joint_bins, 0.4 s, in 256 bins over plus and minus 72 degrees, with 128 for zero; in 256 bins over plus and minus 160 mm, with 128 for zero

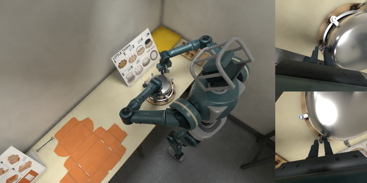R joints 77 22 -91 90 78 -85 -97, 464 -60 101, 0 -1 -100, 26 97 -1, 18. L joints 74 45 -94 125 73 -85 96, 340 144 102, 0 0 -100, 27 -96 0, 18. Torso joints 473. Base. Camera -118 605 1381, 40 -27 -88, -65 -76 -6

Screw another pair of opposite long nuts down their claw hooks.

130 128 126 128 130 129 72 43 125 128 132 128 127 126 184 43 128 128 128 128
